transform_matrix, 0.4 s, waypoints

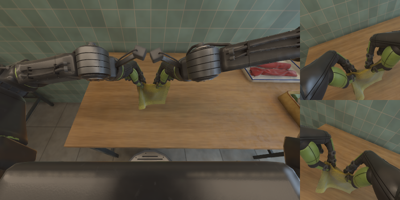R 392 -30 203, -2 36 -93, 100 2 -2, 2, tips 13 37 124, 25 51 126, 6 58 124, -10 43 56, -22 41 51. L 392 37 205, -3 -39 -92, -100 -1 4, 4, tips 16 -37 124, 26 -52 126, 6 -59 123, -10 -43 56, -22 -42 51. Base. Head 0 57. Camera 93 3 545, 54 0 -84, 0 -100 0
right matrix: -0.008 1.000 -0.023 0.392 0.933 0.016 0.358 -0.030 0.359 -0.018 -0.933 0.203; gripper: 0.002; thumb: 0.013 0.037 0.124; index: 0.025 0.051 0.126; middle: 0.006 0.058 0.124; ring: -0.010 0.043 0.056; little: -0.022 0.041 0.051
left matrix: 0.022 -0.999 -0.029 0.392 -0.919 -0.008 -0.394 0.037 0.393 0.036 -0.919 0.205; gripper: 0.004; thumb: 0.016 -0.037 0.124; index: 0.026 -0.052 0.126; middle: 0.006 -0.059 0.123; ring: -0.010 -0.043 0.056; little: -0.022 -0.042 0.051
base: 0.000 0.000 0.000
head: -0.002 0.999

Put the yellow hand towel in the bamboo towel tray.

right matrix: -0.008 1.000 -0.023 0.391 0.933 0.016 0.360 -0.031 0.360 -0.018 -0.933 0.203; gripper: 0.000; thumb: 0.017 0.058 0.116; index: 0.020 0.038 0.121; middle: 0.006 0.051 0.121; ring: -0.010 0.044 0.056; little: -0.021 0.041 0.051
left matrix: 0.021 -0.999 -0.029 0.391 -0.920 -0.008 -0.392 0.037 0.392 0.035 -0.919 0.205; gripper: 0.000; thumb: 0.017 -0.057 0.116; index: 0.020 -0.041 0.121; middle: 0.006 -0.056 0.122; little: -0.021 -0.041 0.051
base: -0.014 -0.072 -0.002
